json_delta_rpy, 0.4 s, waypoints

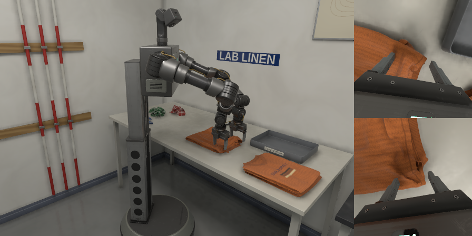R 428 -2 52, 5 18 -98, 76 -64 -8, 76. L 558 147 52, 8 20 -98, 76 -64 -7, 92. Base. Camera 316 -1484 736, -11 94 -32, 99 12 1

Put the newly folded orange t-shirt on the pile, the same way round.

{"right": {"position": {"x": 0.6, "y": -0.6, "z": -27.9}, "rotation": {"roll": 0.1, "pitch": -0.1, "yaw": 0.0}}, "left": {"position": {"x": -0.2, "y": -1.1, "z": -28.2}, "rotation": {"roll": -0.2, "pitch": -0.3, "yaw": 0.0}}, "base": {"forward": 0.2, "left": 0.0, "turn_left": 0.0}}
